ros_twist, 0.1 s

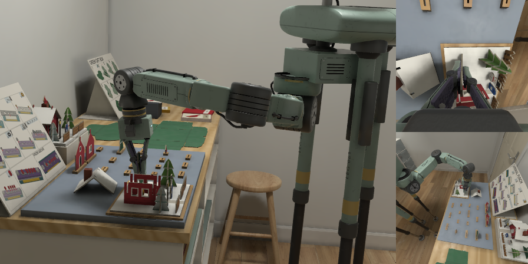R 664 -28 75, -12 4 -99, -92 37 13, 3. Base. Camera 958 1400 516, -30 -93 -22, -95 29 5

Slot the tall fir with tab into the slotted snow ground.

twist: {linear: {x: 0.007, y: -0.003, z: -0.001}, angular: {x: -0.01, y: -0.08, z: 0.01}}
gripper: {position: 0.000}
cmd_vel: {linear: {x: 0.000, y: 0.000}, angular: {z: 0.00}}
